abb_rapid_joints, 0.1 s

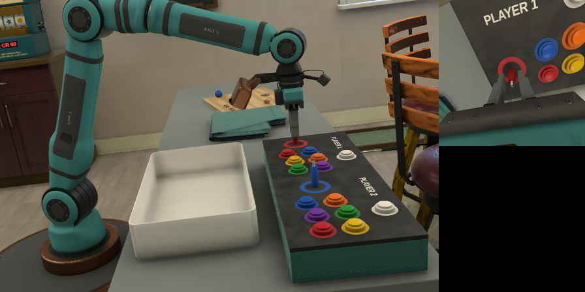R joints 24 16 92 0 72 168, 737 -304 851, -1 0 -100, -21 -98 0, 25. Base. Camera 393 -1473 1238, 11 94 -32, 98 -16 -12
MoveAbsJ [24.2,15.5,92.1,-0.1,72.4,168.0], vmax, fine, tool0;
g_MoveTo 25.1;
Set_base [0.0,0.0,0.0];

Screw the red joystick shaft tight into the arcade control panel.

MoveAbsJ [24.2,15.5,91.9,-0.1,72.6,168.2], vmax, fine, tool0;
Set_base [-0.1,0.1,0.0];
